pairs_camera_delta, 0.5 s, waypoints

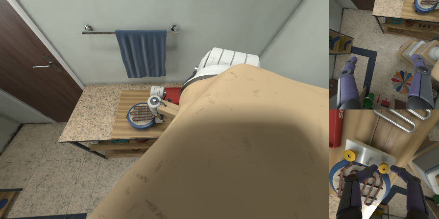R -40 41 776, -1 56 82, 42 75 -51, 30, tips 0 -24 146, 0 23 146. L -362 269 45, -26 22 94, 94 -15 30, 126, tips 0 75 146, 0 -74 147. Base. Head -63 55. Camera 788, 2 -57 -82

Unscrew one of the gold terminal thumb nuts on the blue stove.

R: position x=+0 y=-2 z=+1 rotation rx=-0.1 ry=-0.1 rz=-0.3 grip=-22 thumb thumb_x=+0 thumb_y=+6 thumb_z=+0 index index_x=+0 index_y=-6 index_z=+0 | L: position x=+0 y=+0 z=+0 rotation rx=+0.3 ry=+0.2 rz=-0.1 | base forward=+0 left=+0 turn_left=+0.1 | head pan=+0.1 tilt=+0.0
